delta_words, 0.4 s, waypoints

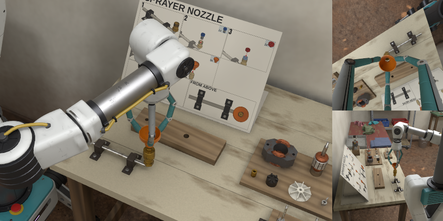R 4 973 840, 0 100 1, -7 -1 100, 46, tips 0 -29 198, 25 15 199, -25 15 198. Camera 1123, 3 73 69, 100 -5 0

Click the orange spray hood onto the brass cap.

R down 4 near 2 tipaway 0 close 14t500526492i463478484m537478486
